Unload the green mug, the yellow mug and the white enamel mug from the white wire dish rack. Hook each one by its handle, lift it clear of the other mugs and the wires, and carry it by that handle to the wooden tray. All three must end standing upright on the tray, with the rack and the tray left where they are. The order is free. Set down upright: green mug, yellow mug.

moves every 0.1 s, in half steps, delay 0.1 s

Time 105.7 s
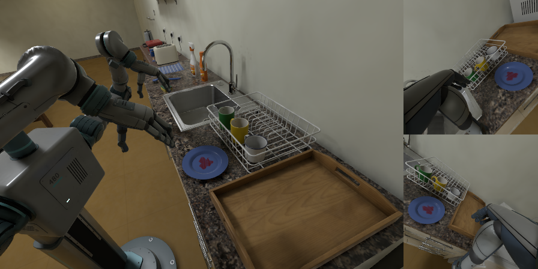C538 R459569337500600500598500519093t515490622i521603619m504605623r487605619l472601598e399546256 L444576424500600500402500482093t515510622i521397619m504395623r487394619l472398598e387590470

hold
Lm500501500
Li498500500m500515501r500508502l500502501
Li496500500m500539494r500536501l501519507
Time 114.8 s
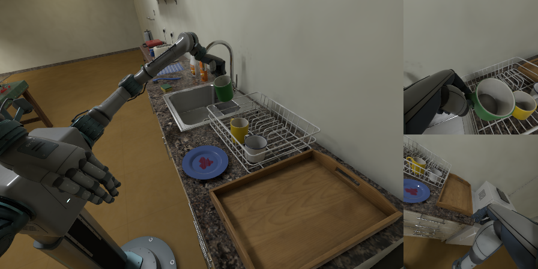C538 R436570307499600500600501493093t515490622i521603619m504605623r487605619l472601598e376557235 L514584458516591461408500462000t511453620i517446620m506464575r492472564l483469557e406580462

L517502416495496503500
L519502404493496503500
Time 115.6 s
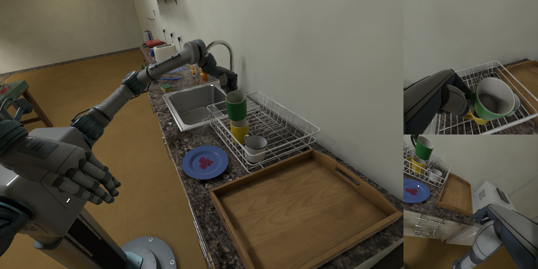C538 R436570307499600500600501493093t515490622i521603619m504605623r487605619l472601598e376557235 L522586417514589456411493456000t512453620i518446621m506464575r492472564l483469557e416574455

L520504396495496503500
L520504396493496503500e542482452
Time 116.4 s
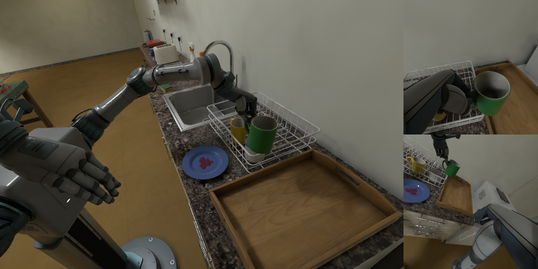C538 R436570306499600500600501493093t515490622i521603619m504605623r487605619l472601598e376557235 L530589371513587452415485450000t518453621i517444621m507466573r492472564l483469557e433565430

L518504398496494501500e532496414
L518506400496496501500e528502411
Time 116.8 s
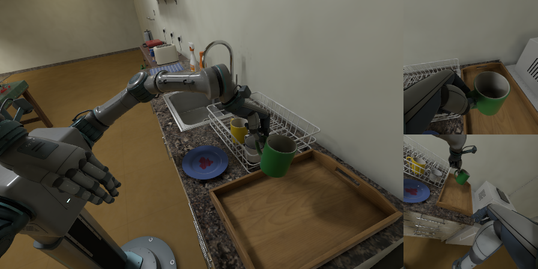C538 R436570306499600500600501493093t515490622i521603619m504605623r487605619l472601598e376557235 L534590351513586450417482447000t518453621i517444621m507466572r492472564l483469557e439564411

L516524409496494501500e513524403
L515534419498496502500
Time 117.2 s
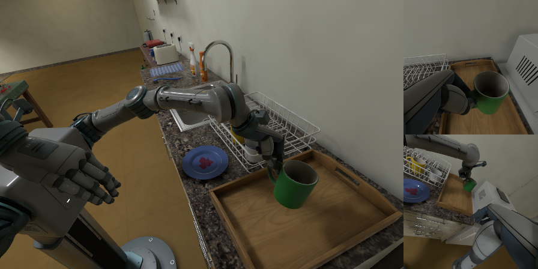C538 R436570306499600500600501493093t515490622i521603619m504605623r487605619l472601598e376557235 L538597327512585448420478445000t519453621i517444621m507466572r492472564l483469557e442570388

L509566469498498500500
L505568483
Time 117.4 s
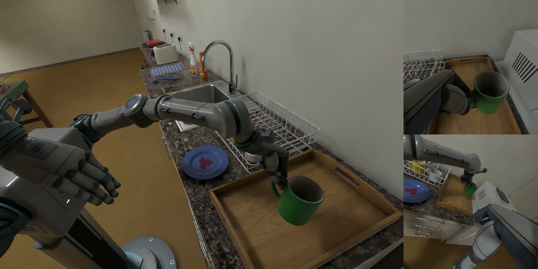C538 R436570306499600500600501493093t515490622i521603619m504605623r487605619l472601598e376557235 L539603321512584447420477444000t519453621i517444621m507466572r492472564l483469557e442574382

L502570490
L501568494
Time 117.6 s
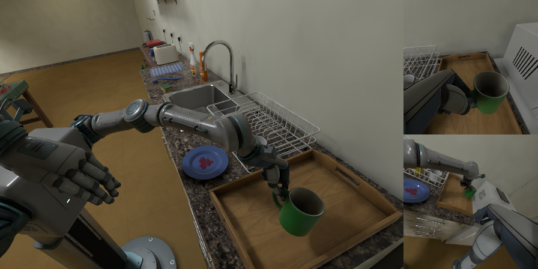C538 R436570306499600500600501493093t515490622i521603619m504605623r487605619l472601598e376557235 L540611319513584447420477444000t520452621i517444621m507466572r492472564l483469557e443576381

L501556496
L498544500t507470480e508516513
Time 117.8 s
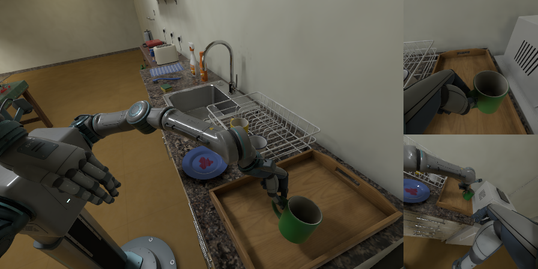C538 R436570306499600500600501493093t515490622i521603619m504605623r487605619l472601598e376557235 L540619318513584447420477444000t520452621i517444621m507466572r492472564l483469557e444579382

L496530510e508510526
L494524515t506470480
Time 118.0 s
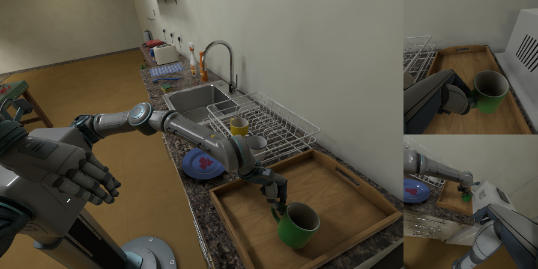C538 R436570306499600500600501493093t515490622i521603619m504605623r487605619l472601598e376557235 L540624318513584447420477444000t520452621i517444621m507466572r492472564l483469557e444581383

L494518515
L494514511
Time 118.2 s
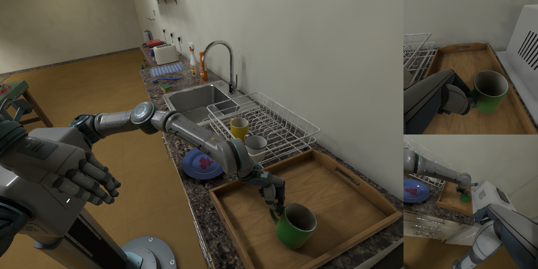C538 R436570306499600500600501493093t515490622i521603619m504605623r487605619l472601598e376557235 L539627320513584447420477444000t520452621i517444621m507466572r492472564l483469557e445581386

L497508506
L500504502
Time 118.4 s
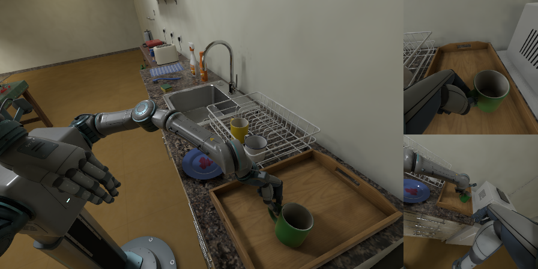C538 R436570306499600500600501493093t515490622i521603619m504605623r487605619l472601598e376557235 L539629321513584447420477444000t520452621i517444621m507466571r492472564l483469557e445581389

Lt505470481
Lt504470481
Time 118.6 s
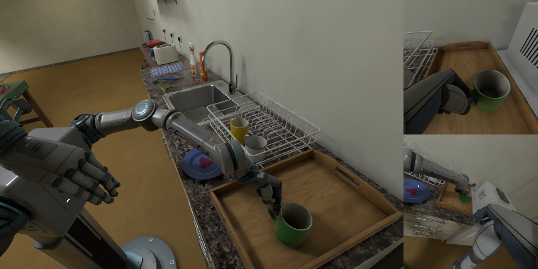C538 R436570306499600500600501493093t515490622i521603619m504605623r487605619l472601598e376557235 L539629321513584447420477444000t521452621i517444621m507467571r492472564l483469557e445581389

L500502500t503477487i504522491
L500502502t501492496i501508498m500500499r500500499
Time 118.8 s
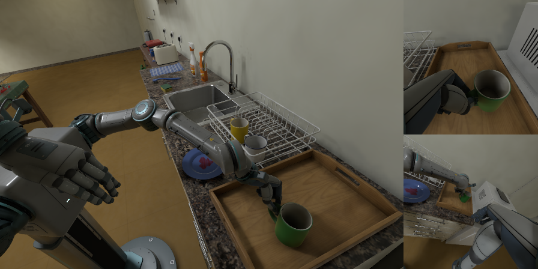C538 R436570306499600500600501493093t515490622i521603619m504605623r487605619l472601598e376557235 L539629321513584447420477444000t520452621i517444621m507466571r492472564l483469557e445581389

L500502502t501501500i500499500m500500501r500500501
L499502506t501503500i500498501m500500501r499500500
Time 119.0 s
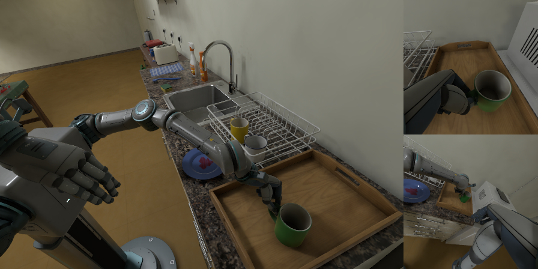C538 R436570306499600500600501493093t515490622i521603619m504605623r487605619l472601598e376557235 L538630321513584447420477444000t520453621i517443621m507466571r492472564l483469557e445581389

L496500510t501504500i499495501m500501500r500500499
Lt498520500i499484501m500499506r500500503l500501505
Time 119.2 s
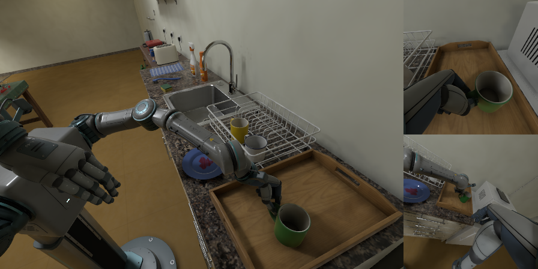C538 R436570306499600500600501493093t515490622i521603619m504605623r487605619l472601598e376557235 L538630322513584447420477444000t520455621i516442621m507466572r492472565l483469557e445580390

Lt496524500i499487501m500498510r500498507l500500505
Lt495518500i499493500m500498511r499498509l500499507
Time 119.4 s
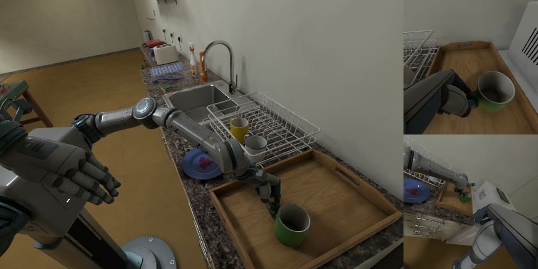C538 R436570306499600500600501493093t515490622i521603619m504605623r487605619l472601598e376557235 L538630323513584447420477444000t520460621i516437622m507467573r492472565l483469558e445580391

L500502500t497506500r499499505l500499505
L500500500t498501500i499499500m500499505r499498506l499499507
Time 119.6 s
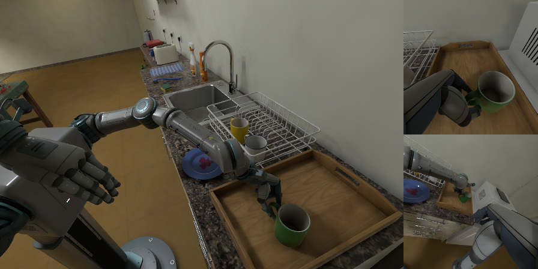C538 R436570306499600500600501493093t515490622i521603619m504605623r487605619l472601598e376557235 L538630323513584447420477444014t517476621i515429623m507465581r492470571l483469562e445580391

L500488502t499500501r500499503l499499504
L497472506i500498500m500499503r500499503
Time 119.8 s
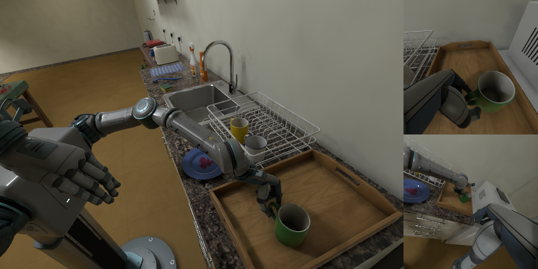C538 R436570306499600500600501493093t515490622i521603619m504605623r487605619l472601598e376557235 L538630323513584447420477444014t515477621i515430623m507465584r491470574l482469565e445580391

L496454510r500500502l500499502
L496438514l501500503
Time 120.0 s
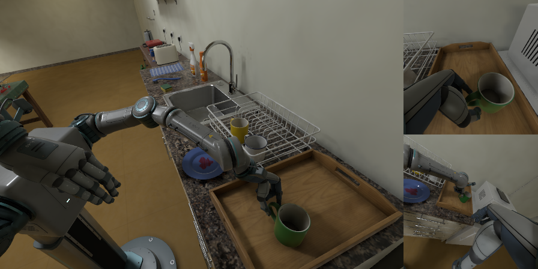C538 R436570306499600500600501493093t515490622i521603619m504605623r487605619l472602598e376557235 L538627323513584447420477444016t515477622i515428623m507464586r491469576l481468568e445578392

L493422517e492472515
L492416525502500500500e491470517
